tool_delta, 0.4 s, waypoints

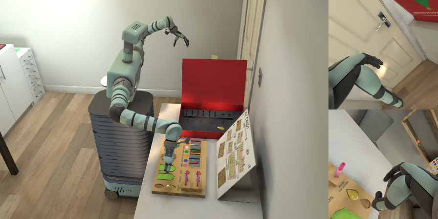R -23 1112 1023, -9 100 2, -24 0 -97, 18, tips 14 18 91, 14 60 91, 5 36 62. L 86 968 2126, 0 100 0, -99 0 14, 81, tips 13 11 103, 18 -89 104, 4 -89 105. Base. Camera 1266, -2 59 81, 100 4 0

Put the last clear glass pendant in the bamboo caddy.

R536406488495501445503t500498500i500502501m500500500 L500500500t500500500i499499500m500500500 B500500500
